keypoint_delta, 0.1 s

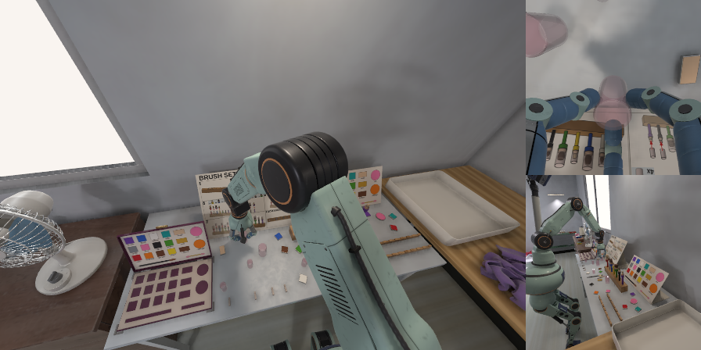R -84 681 386, 1 100 0, -95 1 31, 30, tips 0 -24 146, 19 11 147, -20 11 146. Base. Camera 730, 0 67 75, 100 0 0

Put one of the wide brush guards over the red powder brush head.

R500489500486500505514500495t500508497i490494496m509495496
